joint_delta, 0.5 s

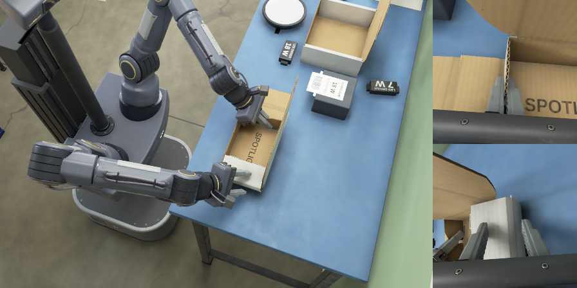R joints 6 15 14 94 14 38 3, 558 -127 78, 52 53 -66, 1 -78 -62, 46. L joints -14 22 11 101 -62 40 60, 560 110 20, 65 1 -76, 1 -100 0, 2. Torso joints 291. Base. Camera 676 -559 1197, -19 41 -89, 93 36 -3

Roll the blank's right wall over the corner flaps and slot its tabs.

R275521366521166440775499 L494505489514468478531498 T499 B500500500
